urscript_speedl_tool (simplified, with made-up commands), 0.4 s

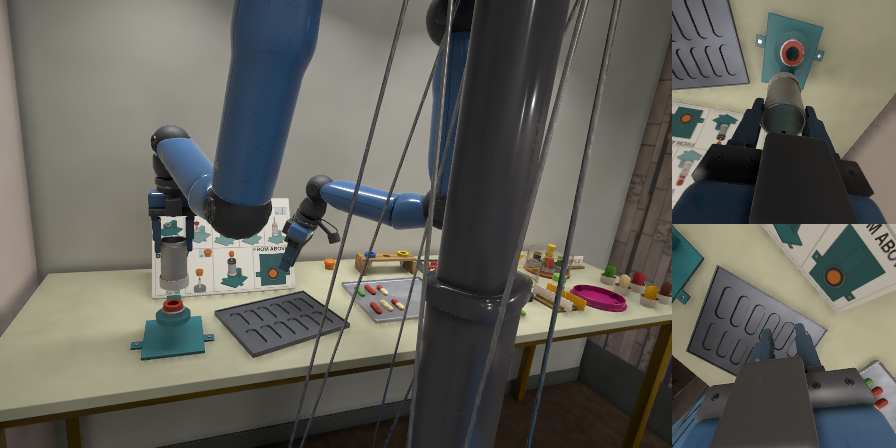R -96 395 1019, -33 94 8, 22 0 97, 32. L -333 311 856, 0 100 1, -93 0 -37, 54. Base. Camera 1298, 2 26 97, 100 -9 0

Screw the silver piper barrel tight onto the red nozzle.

right: speedl(in_tool([0.000, 0.000, 0.000, 0.00, 0.00, 0.00]), a=5)
right: rq_move(169)
left: speedl(in_tool([0.123, 0.012, -0.002, 0.00, 0.00, -0.17]), a=5)
left: rq_move(132)
set_base([0.000, 0.000, 0.000])
